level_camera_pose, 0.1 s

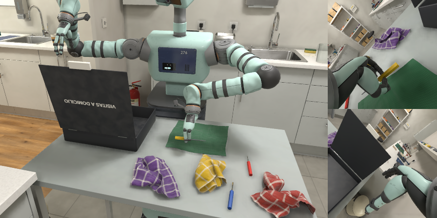R -411 232 1062, 0 100 0, -20 0 -98, 81, tips 13 -10 103, 18 89 104, 3 90 105. L 99 559 869, -1 100 0, 17 1 98, 3, tips 14 -27 90, 15 -48 91, 6 -38 54. Base. Camera 598, 0 43 90, 100 -1 0
R397558516500600500480500402081t500500500i500500500m500500500 L525640467499600500517501598003t500500500i500500500m500500500 B500500500

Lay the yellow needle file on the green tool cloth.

L530641471500600500517500599000t500497499i501503499
